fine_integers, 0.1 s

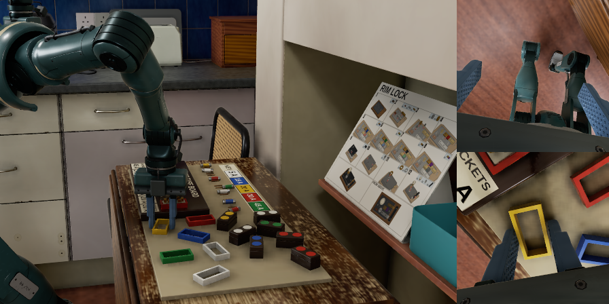R 211 -430 775, -1 0 -100, 54 -84 0, 35. L 311 167 1076, 0 0 -100, 0 -100 0, 110. Base. Camera -701 -1288 1294, 77 57 -27, 60 -80 1
21141,-43031,77540,-30120,-8870,146,3460,31075,16711,107590,31400,25,6,11000,0,0,0

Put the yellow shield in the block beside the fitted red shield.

21143,-43023,77542,-30122,-8876,132,2944,31072,16711,107590,31399,25,6,11000,11,2,1
